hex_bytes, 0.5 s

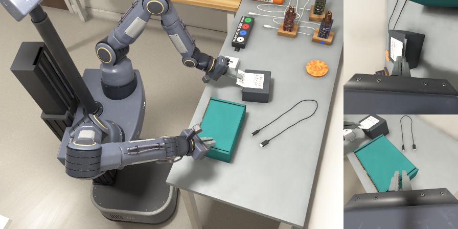R -26 1220 655, 62 67 41, 55 0 -83, 6. L 108 1265 982, 85 50 -17, -49 87 10, 0. Base. Camera 2178, -12 83 54, 99 14 0

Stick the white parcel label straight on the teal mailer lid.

800800800800800800ECF7FA7527F0800800800FEE800800800
